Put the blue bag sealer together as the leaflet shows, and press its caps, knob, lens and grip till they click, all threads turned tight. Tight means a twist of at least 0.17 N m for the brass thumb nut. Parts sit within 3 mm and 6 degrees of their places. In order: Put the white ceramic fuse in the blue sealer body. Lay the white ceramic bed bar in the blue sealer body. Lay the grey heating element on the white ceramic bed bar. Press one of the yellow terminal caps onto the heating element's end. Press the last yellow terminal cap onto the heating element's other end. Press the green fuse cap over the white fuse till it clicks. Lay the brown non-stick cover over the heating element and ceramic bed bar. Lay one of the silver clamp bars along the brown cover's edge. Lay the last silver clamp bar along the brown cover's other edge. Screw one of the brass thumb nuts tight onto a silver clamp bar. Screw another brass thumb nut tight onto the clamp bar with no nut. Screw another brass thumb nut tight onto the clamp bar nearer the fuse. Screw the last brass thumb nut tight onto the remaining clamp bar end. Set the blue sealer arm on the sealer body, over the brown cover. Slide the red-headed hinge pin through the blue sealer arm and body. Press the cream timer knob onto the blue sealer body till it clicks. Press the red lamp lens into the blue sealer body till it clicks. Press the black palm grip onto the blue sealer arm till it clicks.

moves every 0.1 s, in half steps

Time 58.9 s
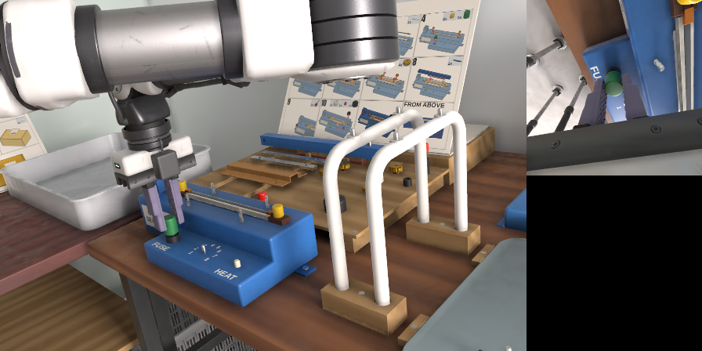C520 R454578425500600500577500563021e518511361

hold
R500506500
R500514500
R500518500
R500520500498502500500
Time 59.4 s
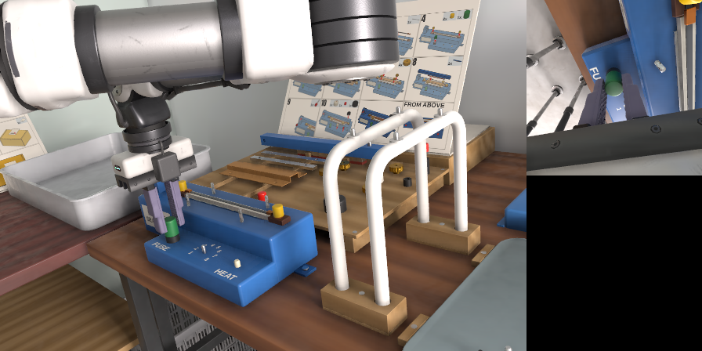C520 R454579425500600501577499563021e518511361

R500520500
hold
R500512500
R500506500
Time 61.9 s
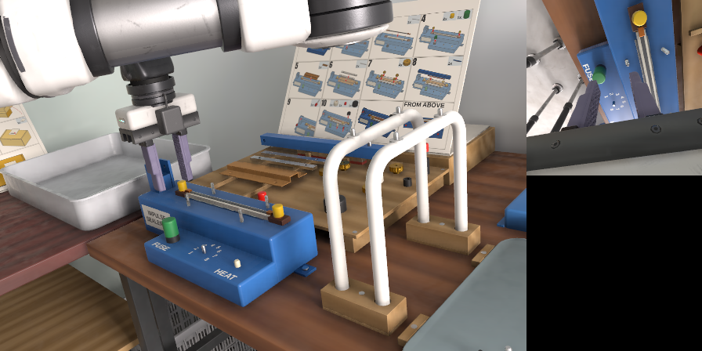C520 R459563434500600500577500564045e517503364

R553482597500494500500e491494547
R556494600e490502551
R556498602500496500500
R556500602500496500500
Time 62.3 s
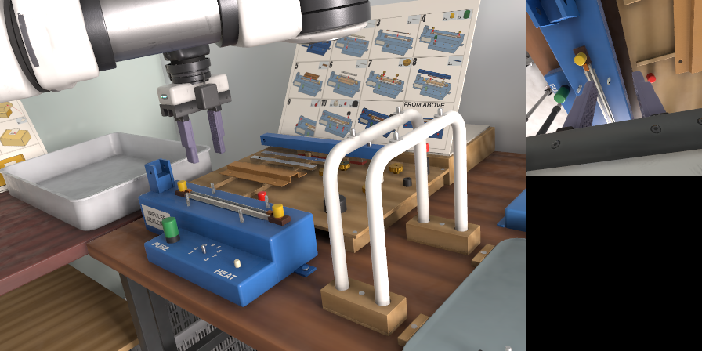C520 R470561455499600499575501567046e515503375

R556504600502494498500
R558504602502494498500
R556510600
R553520595502496500500
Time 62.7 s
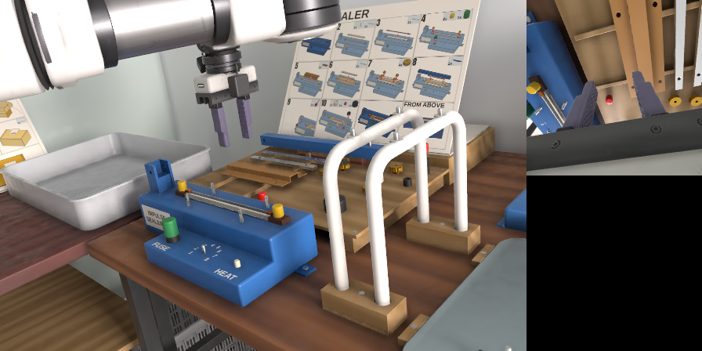C520 R481562476499600499572501569046e510503388

R540538572
R528550549502498498500
R515544524
R505532509
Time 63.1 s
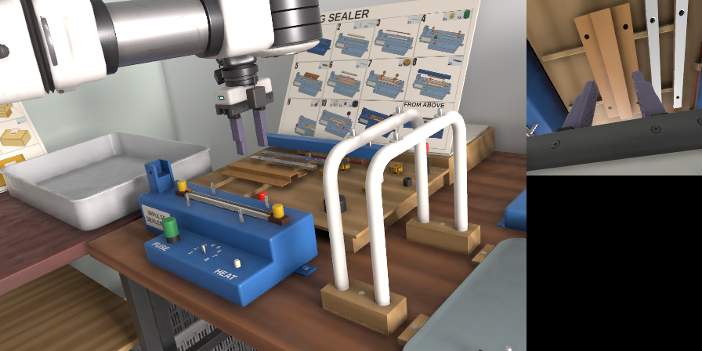C520 R487571485499600499571501570046e506507397

R502516502
hold
hold
hold
R500512498
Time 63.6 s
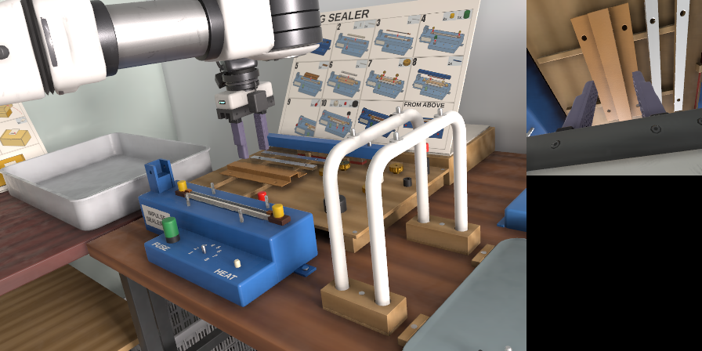C520 R487572485500600500571500570046e506508397

R500526498
R500536500
R500538502
R500532500
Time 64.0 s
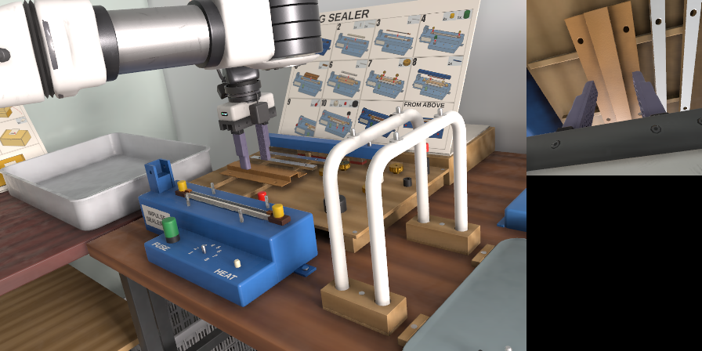C520 R487579485500600500571500570046e505511397

R500522498
R500510500
R500504500
hold
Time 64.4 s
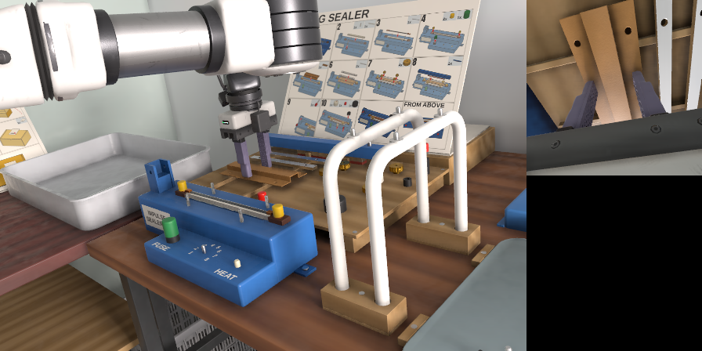C520 R487582484500600500571500570046e505513397

hold
R500500500500500500466
hold
hold
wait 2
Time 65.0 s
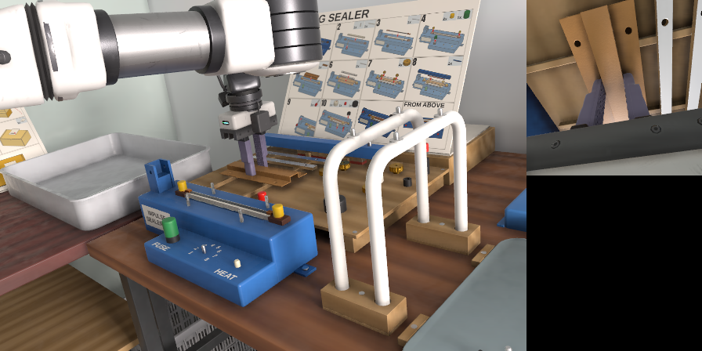C520 R487582484500600500571500570023e505513397

hold
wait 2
R500486500
R500468498
R496444482
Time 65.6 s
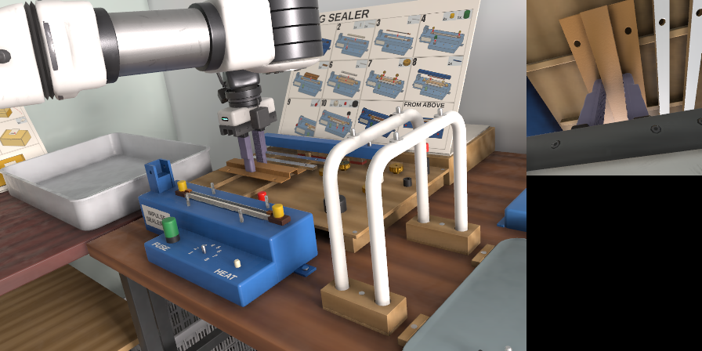C520 R487580484500600500571500570023e506511396

R490430463e520474466
R485436437
R480454416
R477474404
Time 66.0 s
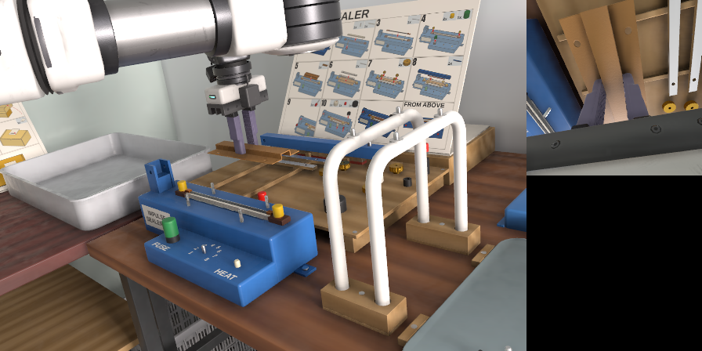C520 R484566472500600501571499570023e511506386

R476486398
R476496396
R476500396
R476502398
